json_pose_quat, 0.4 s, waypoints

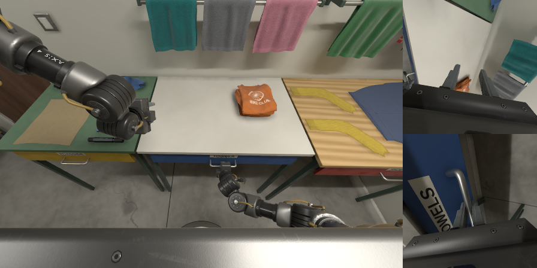R 495 -120 735, 75 0 -66, -66 1 -75, 12. L 543 188 1118, 78 -10 -62, 62 0 78, 44. Base. Head 0 54. Camera 127 0 1556, 58 0 -81, 0 -100 0
{"right": {"position": [0.495, -0.120, 0.735], "rotation": [0.291, -0.641, 0.647, -0.292], "gripper": 0.012}, "left": {"position": [0.543, 0.188, 1.118], "rotation": [0.340, 0.653, 0.618, 0.275], "gripper": 0.044}, "base": [0.000, 0.000, 0.000], "head": [-0.001, 0.950]}

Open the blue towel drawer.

{"right": {"position": [0.333, -0.116, 0.735], "rotation": [0.291, -0.641, 0.648, -0.291], "gripper": 0.000}, "left": {"position": [0.540, 0.188, 1.119], "rotation": [0.341, 0.653, 0.618, 0.276]}, "base": [0.000, 0.000, -0.001]}
